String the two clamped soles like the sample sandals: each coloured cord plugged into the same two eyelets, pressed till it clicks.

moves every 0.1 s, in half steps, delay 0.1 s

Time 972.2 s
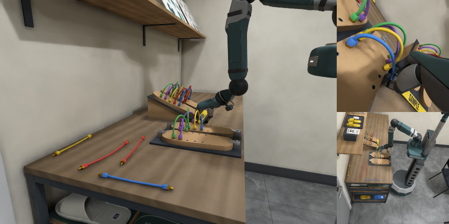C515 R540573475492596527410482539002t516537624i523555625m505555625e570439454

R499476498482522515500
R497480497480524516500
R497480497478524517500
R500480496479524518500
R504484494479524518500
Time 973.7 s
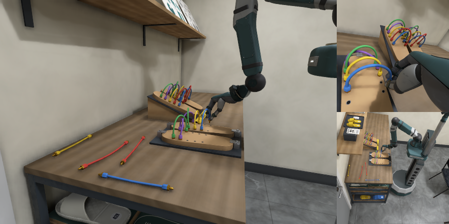C515 R547565465456590493458487590002t516537624i523555625m505555625e572436455

hold
R500504500
hold
hold
R500498500
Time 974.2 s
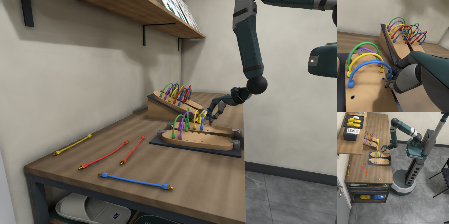C515 R547567464456589492458487590002t516538624i523555625m505555625e571438455

R499494498
R502494493500498500500
R504498488
R504506492
R501512497
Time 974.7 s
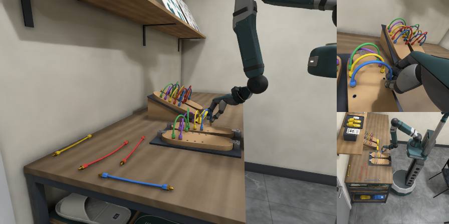C515 R548566463456589492457487589002t516538624i523555625m505555625e571438454

hold
hold
hold
R498506501
R496506500
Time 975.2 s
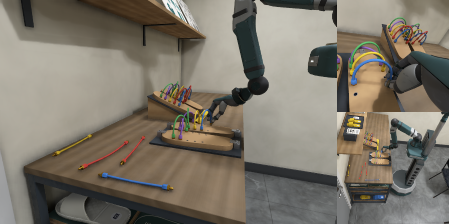C515 R548567462456589492457487589002t516538624i524555625m505555625e571439455

R497506497499498498500
R500506496
R505506496500500500500
R506508500
R503508503
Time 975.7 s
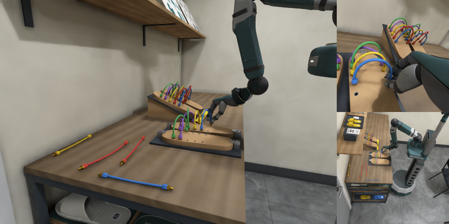C515 R548567462456589492457486589002t516538624i524556625m505555625e570439455

R500506504
hold
R499506498
hold
hold
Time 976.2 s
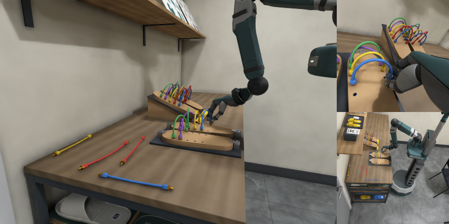C515 R548567463456589492457486589002t517538624i524556625m505555625e571439455

hold
R501498497
R501492497
hold
R501498497
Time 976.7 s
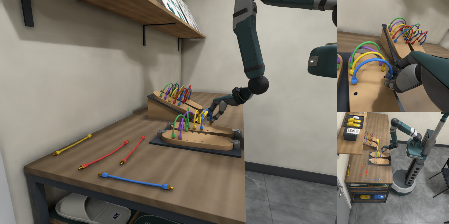C515 R548566462456589492457487589002t517538624i524556625m505555625e571438454

R503506497
R502510499
R500508500
R500506500
hold
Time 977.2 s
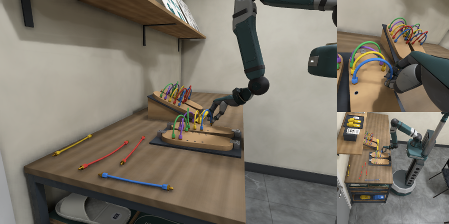C515 R548567462456589492457487589002t517538624i524556625m505555625e570439454

hold
R500500500
R501494502
R500494504
R500496506500502500500
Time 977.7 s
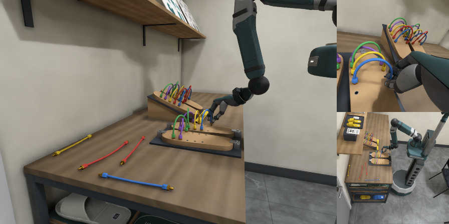C515 R548566462456589492457487589002t517538624i524556625m505555625e571439454

R500504506
R501512502
hold
hold
hold
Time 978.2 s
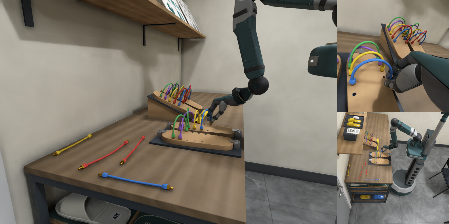C515 R548567463456589492458487590002t517538624i524556625m505555625e571439455

R500500500
R500494500
R497494497
R496496495500498500500t500510497i499491498
R496506495
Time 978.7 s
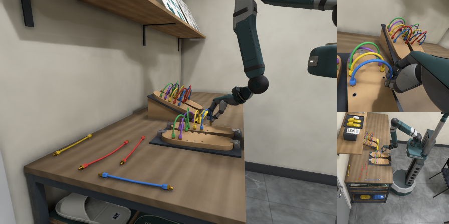C515 R548566463456589492457487590002t517538624i524556625m505555625e571438455

R497512499t500511496
Ri498492497m500492497
R502506499t500514495i497491497
Ri497491496m500491496
hold
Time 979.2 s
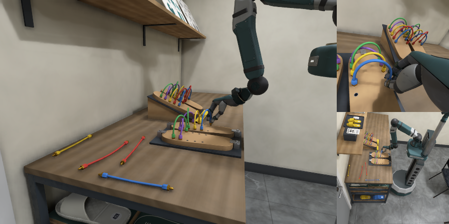C515 R547567462456589492457487589002t517537624i525554626m505554626e570439454

hold
R499500498
R500494500
R499494503
R500496506
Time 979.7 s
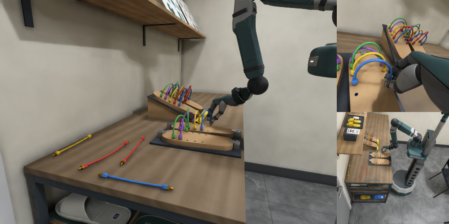C515 R547566462456589492457487589002t517537624i524554626m506554626e571438454

R500504504
R501510502
R500510500
hold
hold
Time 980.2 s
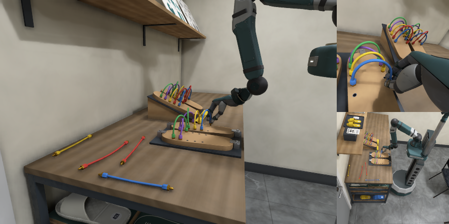C515 R547567463456589492457487589002t517537624i524554626m506554626e571439455

R503508497511496507500t500517493i497489496m500490495
R504514494520494514500t501522491i497487495m500488494
R507516495517496511500t501523491
R506518498
R499518498i495487495m498487493
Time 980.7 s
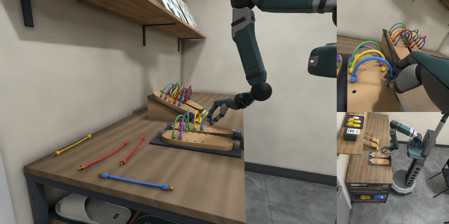C515 R548568463450587499456475586001t517538624i526554626m508555626e569447456

R496516500500498500500t500523490i495486494m497486492
R497514497
R499516496m498486493
R499516498
R501516502
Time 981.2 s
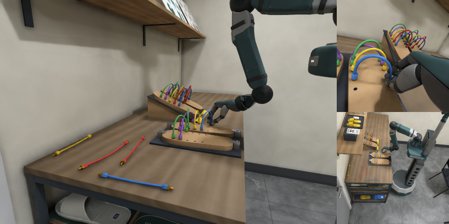C515 R548570462449586500455474586000t517539623i526554626m506555626e568449456

R498508501
R498500501
R498500501
R498500501
hold
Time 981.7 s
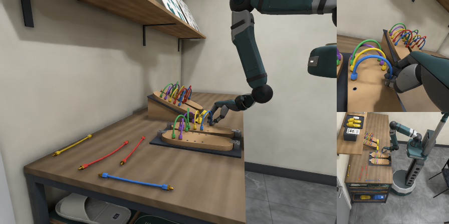C515 R548569462450587500455475586000t518539623i527554626m507555627e568448456

hold
Rt500520492i495488496m498487493
Rt499509497i497495498m499495496
Rt498497500i498505500m499504498
Rt498493501i499509500m500507499
R498502501500500500500t498492501i499509500m500508500
Rt498493500i499507499m500507500
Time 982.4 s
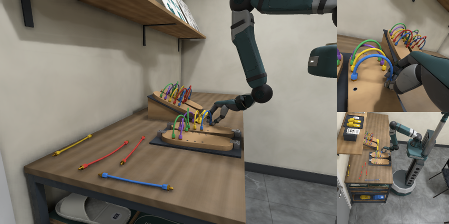C515 R548569462450587500455475586012t516534624i525561626m507561625e568448456

R500500500t499496500i499502499m500502500
Ri499499500m500499500
Rt499497501
hold
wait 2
R500498500498502501500
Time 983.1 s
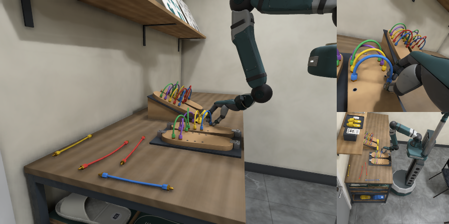C515 R548569462450587500455475586015t515532624i524562626m507562625e568448456

R500494500494504500500
R498492501492506501500
R498490501490506502500t500501500
R498492501
R500496500496502501500t500502500
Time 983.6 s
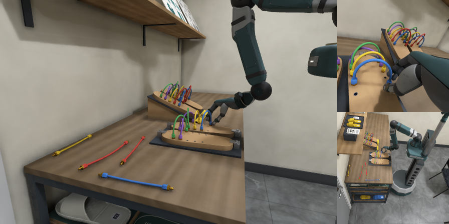C515 R548567462449586496459480589017t515530625i524562626m507562625e569445456

hold
hold
R501502502t500506500i500494500m500495500
hold
R501502502500500500500t500506500i500494500m500495500
Ri500494500m500495500
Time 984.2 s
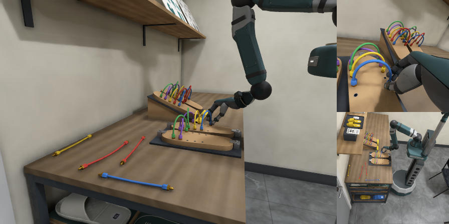C515 R548567462449586496460480589009t515535625i524558626m507559625e569445456

Rt500500499i500494500m500499500
Rt500505498i500498499m500498499
Rt501511497i499496498m499495498
hold
R500502500
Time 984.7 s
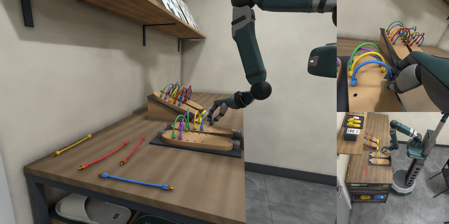C515 R548568462449586496460480589002t515537624i524553625m506556625e569445456

R500506500501500502500
R501510502
R503516501500502500500
R501520502
R497520503
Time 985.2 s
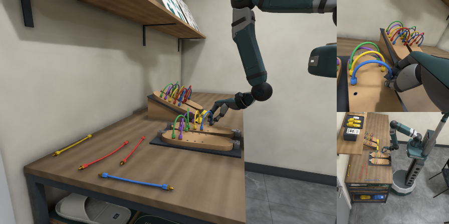C515 R548569462448585496460480589002t517538624i524554626m506556626e569447456

R496520501500500500500t499510497i498495498m500495498
R497520499
R497520499t499512496i498493498m500494497
R496520500499498496500
R494518502499500496500t500514495i498492497m500493497
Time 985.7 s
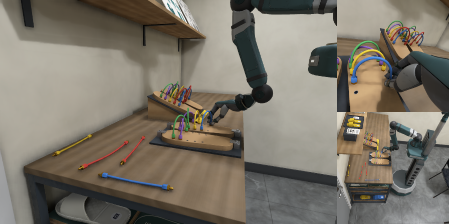C515 R548569462447585497460479589002t517539624i524555626m506557626e568448456

R496518508
R498518507497502499500t500515494i497491496m500491496
R504518505t500517494i497491497
R504518500
R501518497t500519493i497489496m499490496
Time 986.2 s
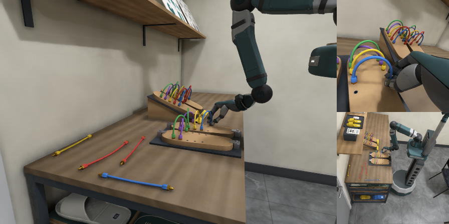C515 R548570462447585497461479590002t518539624i525556626m507557625e568449456

hold
R498516501t500519492i496487495m498488495
R497512503t500520492
R497502503t500521491i496486494m498487494
R498496505
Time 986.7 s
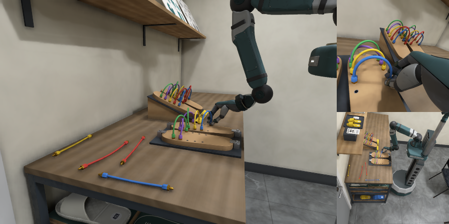C515 R548570462447585496461479590001t517540624i525556626m506557626e569448456

Rt501523490m500487494
Rt501524489i495487495m500487493
hold
hold
Rt501522490i497488495m500488494
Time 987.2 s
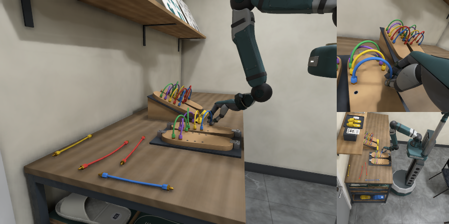C515 R548569462448585496460480590001t516540624i524555626m506557626e569447456

Rt500510496i499496498m500495497
Rt499496499i500505499m501503499
Rt498491500i499509500m500506500
Rt498491500m500507500
Rt499492501i499507500m500506501
Rt500497501i500501500m500502500
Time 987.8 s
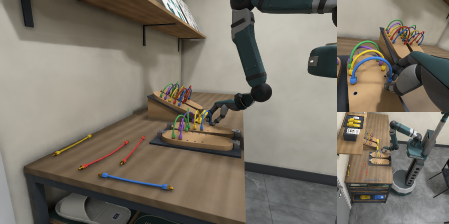C515 R548569462448585496461480590016t515531624i524563626m506563625e569447456

Rt500500501
R503490501m500499500
R509470501t500501500
R511452502502498495500m500499500
R510442503507494489500
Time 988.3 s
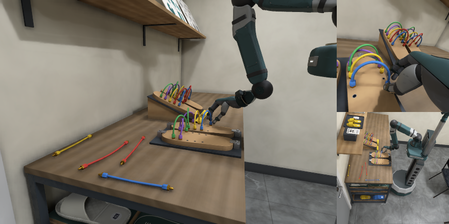C515 R549565462448586496461480590018t515530625i524563626m506563625e570444456

R504442505508488482500
R498448505511484477500
R496452506511482477500
R494454507511480477500
R495464504508484482500
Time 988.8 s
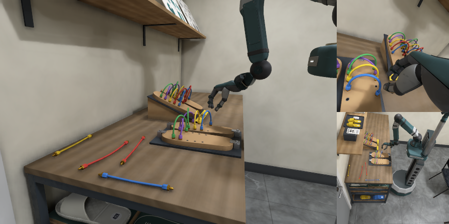C515 R550551464465594499446481582017t515530625i524563626m506563625e577423451

R496482501505492490500
hold
R498500501500500500500
R500500500
Rt504502500i500504501m500501500
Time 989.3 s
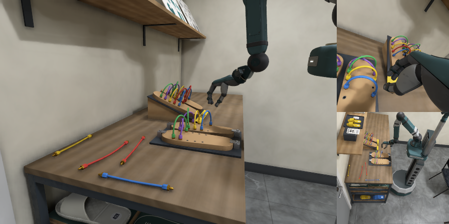C515 R549548465471596500440482578017t515530625i524563626m506563625e581415447

Rt528514496i502526501m501512504
Rt546532484i503556491m501544504
Rt545548468i502563480m499572490
Rt521556457i501552472m497568479
Rt496547462m497542478
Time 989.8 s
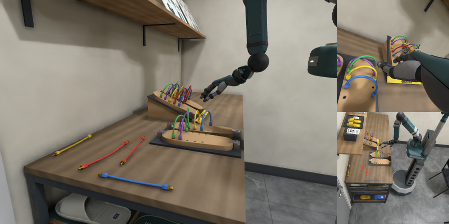C515 R550548464471596500440482578039t569576596i527629610m506631621e581415447

Rt488527478i500513489m498518486
Rt490509494i500503498m500505496
Rt497496507i501493507m500476514
Rt494488514i502484514m500421513
Rt485482517i502479516m501397474
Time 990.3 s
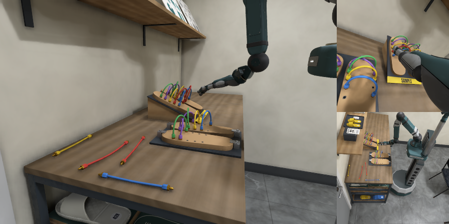C515 R550548464471596500440482578013t556598582i528634606m504617624e581415447

Rt478482512i501477514m501423441
Ri500483509
Rt489495502
Rt497497501i500496502m500501493
Rt499497501m500500497
